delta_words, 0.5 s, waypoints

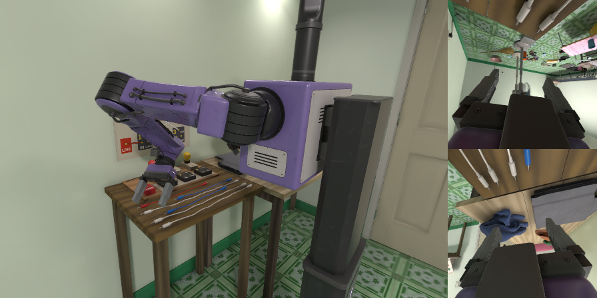R 109 360 1117, 43 82 38, -66 0 75, 94. L -229 387 688, -21 65 -73, 92 -11 -37, 94. Base. Camera 498, 1 29 96, 100 -3 0

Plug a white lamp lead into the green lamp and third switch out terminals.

R right 0 tipaway 0 L left 46 up 15 away 65 tipaway 13 cw 21 tipright 4 B500500500
